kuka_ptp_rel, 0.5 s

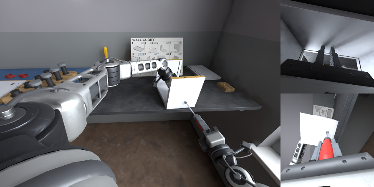R joints 59 20 -97 90 -63 -28 11, 506 116 842, 62 79 1, 34 -26 -91, 27. L joints 80 43 -87 51 108 -56 -41, 648 311 833, 42 -37 -83, 66 75 0, 17. Torso joints 324. Base. Head 46 35. Camera 97 61 1215, 57 58 -57, 71 -70 0

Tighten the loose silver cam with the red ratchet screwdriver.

R: PTP_REL {A1 0.11, A2 -3.73, A3 1.04, A4 -5.00, A5 -0.83, A6 1.59, A7 1.38}
R: GRIP(16.7)
L: PTP_REL {A1 -0.12, A2 0.91, A3 -0.34, A4 2.47, A5 -0.66, A6 0.81, A7 1.66}
SET_base({forward 0.1, left -0.1, turn_left -0.05})
